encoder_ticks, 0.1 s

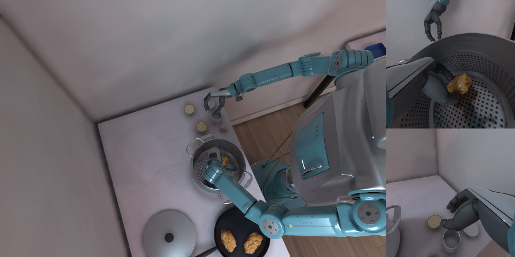R joints 2 36 -21 96 25 -34 64, 473 -253 133, 26 56 -79, 91 -42 0, 30, tips 15 24 125, 21 69 125, 4 69 125. L joints 43 8 -59 59 68 -58 -37, 427 -13 95, -22 1 -98, -30 95 7, 39, tips 15 -17 124, 21 -71 125, 4 -70 126. Torso joints 480. Base. Camera 513 338 1380, 3 -36 -93, -100 -8 0
2074,2455,1814,3146,2328,1663,2775,30,15,24,125,21,69,125,4,69,125,2533,2138,1372,2716,2825,1385,1625,39,15,-17,124,21,-71,125,4,-70,126,480,0,0,2048

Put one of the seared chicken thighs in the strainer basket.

2074,2455,1814,3146,2327,1664,2775,30,15,23,125,21,69,125,4,69,125,2524,2103,1378,2624,2839,1423,1554,24,16,-28,122,21,-63,124,4,-66,124,480,0,0,2048
